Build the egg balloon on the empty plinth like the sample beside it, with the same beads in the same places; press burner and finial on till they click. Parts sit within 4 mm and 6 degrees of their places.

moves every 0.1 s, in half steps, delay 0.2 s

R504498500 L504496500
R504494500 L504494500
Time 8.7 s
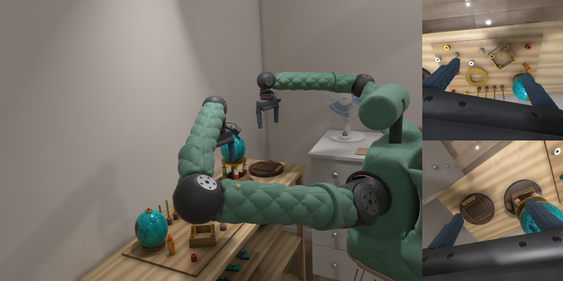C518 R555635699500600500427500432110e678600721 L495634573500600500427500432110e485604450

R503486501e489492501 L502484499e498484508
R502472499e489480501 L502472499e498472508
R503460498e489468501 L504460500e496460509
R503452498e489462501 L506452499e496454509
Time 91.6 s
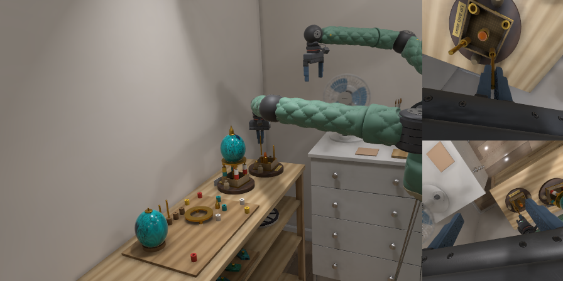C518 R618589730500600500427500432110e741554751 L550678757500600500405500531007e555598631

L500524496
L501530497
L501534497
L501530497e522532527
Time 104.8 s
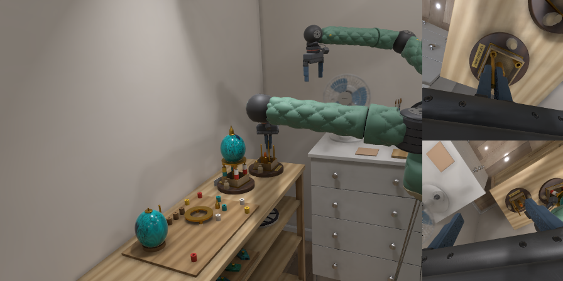C518 R617589729500600500427500432110e740554751 L557676732501600500405501530007e541590609

hold
L501498497
L497500495
hold
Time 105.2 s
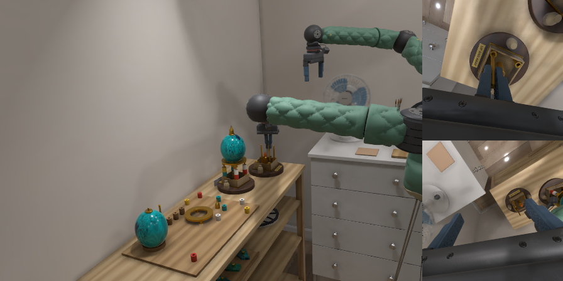C518 R618589730500600500427500432110e741554751 L558676733501600500405501530007e541591609

hold
hold
hold
L502502499
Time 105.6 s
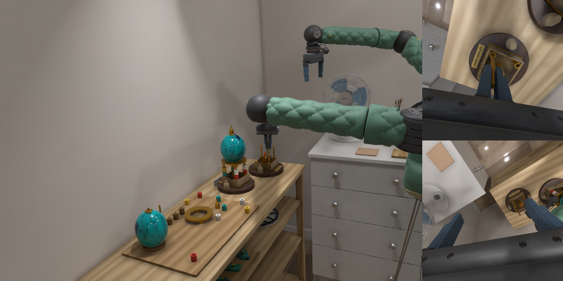C518 R618589729500600500427500432110e741554751 L557676732501600500405501530007e540591609

L502510499
L501516497
L500520496
L500526496
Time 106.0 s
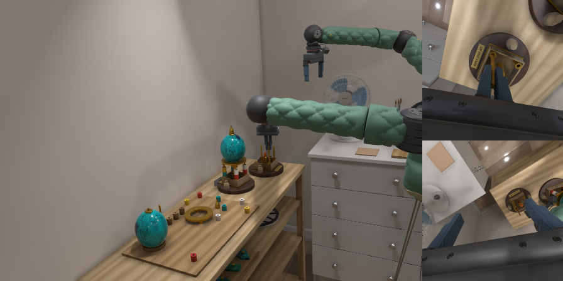C518 R618589730500600500427500432110e741554751 L557679732500600500405501530007e541592609

L501530497e510526522
L501532497
L501530497
L500524496
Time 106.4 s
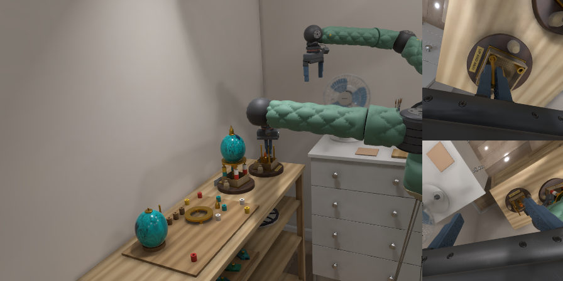C518 R618589730500600500427500432110e741554751 L557686732500600500405500530007e541595610

L500514496500500500500
hold
hold
hold
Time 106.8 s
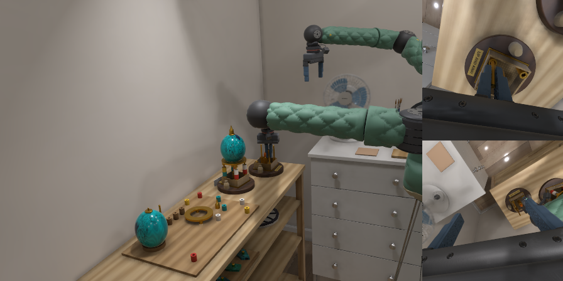C518 R618589730500600500427500432110e741554751 L557689732500600500405500530007e541597611

hold
L499498498500500500519
hold
hold
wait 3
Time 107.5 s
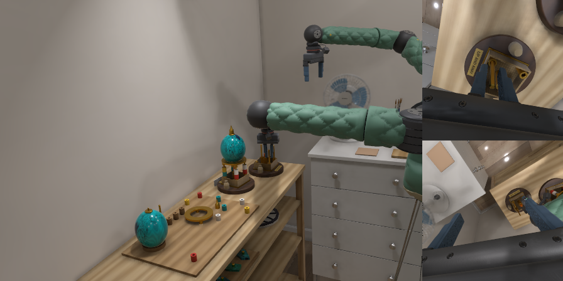C518 R618589730500600500427500432110e741554751 L557689732500600500405500530026e541597611

L500492496
L500472496
L501450497
L501436497e507480508
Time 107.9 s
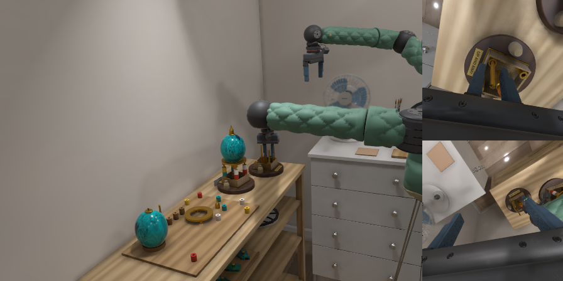C518 R618589730500600500427500432110e741554751 L557688732500600500405500530026e541596610

L500436491e505476504
L492442470
L483452445
L470456421500498500500
